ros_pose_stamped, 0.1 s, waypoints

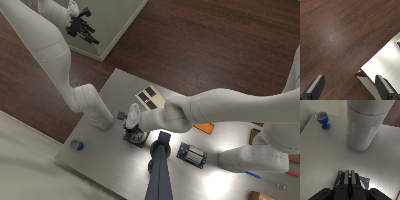R 40 170 983, -7 59 -80, 99 12 0, 3. L 412 489 1067, 37 -44 -82, -74 -67 2, 85. Camera -102 19 1644, 40 13 -91, 31 -95 0
right_pose: {position: {x: 0.0405, y: 0.1699, z: 0.9834}, orientation: {x: -0.630, y: -0.711, z: -0.208, w: 0.233}}
right_gripper: {position: 0.0028}
left_pose: {position: {x: 0.4116, y: 0.4889, z: 1.0669}, orientation: {x: 0.873, y: -0.385, z: 0.271, w: 0.130}}
left_gripper: {position: 0.0854}

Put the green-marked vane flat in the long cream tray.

right_pose: {position: {x: 0.0635, y: 0.1589, z: 1.0093}, orientation: {x: -0.590, y: -0.738, z: -0.232, w: 0.231}}
right_gripper: {position: 0.0000}
left_pose: {position: {x: 0.4118, y: 0.4887, z: 1.0668}, orientation: {x: 0.872, y: -0.385, z: 0.271, w: 0.131}}
